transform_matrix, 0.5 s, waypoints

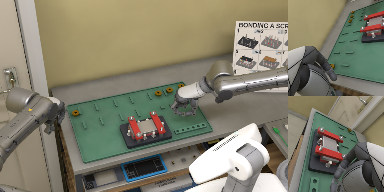R 588 -138 933, 1 1 -100, 41 91 1, 3, tips 17 37 122, 18 65 124, 7 48 72, -11 45 64. L 607 335 998, 0 0 -100, -71 71 0, 11, tips 17 -32 122, 18 -70 124, 7 -47 80, -11 -44 71. Base. Camera -351 408 2049, 67 -27 -69, -33 -94 5
right matrix: -0.914 0.405 0.009 0.588 0.405 0.914 0.006 -0.138 -0.006 0.009 -1.000 0.933; gripper: 0.003; thumb: 0.017 0.037 0.122; index: 0.018 0.065 0.124; middle: 0.007 0.048 0.072; ring: -0.011 0.045 0.064
left matrix: -0.707 -0.708 -0.001 0.607 -0.708 0.707 -0.005 0.335 0.004 -0.003 -1.000 0.998; gripper: 0.011; thumb: 0.017 -0.032 0.122; index: 0.018 -0.070 0.124; middle: 0.007 -0.047 0.080; ring: -0.011 -0.044 0.071
base: 0.000 0.000 0.000

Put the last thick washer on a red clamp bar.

right matrix: -0.734 0.679 0.013 0.560 0.680 0.733 0.013 -0.047 -0.001 0.018 -1.000 0.931; gripper: 0.000; thumb: 0.017 0.041 0.121; index: 0.019 0.061 0.122
left matrix: -0.706 -0.708 -0.001 0.607 -0.708 0.706 -0.005 0.335 0.005 -0.003 -1.000 0.997; thumb: 0.016 -0.031 0.122; index: 0.018 -0.069 0.124
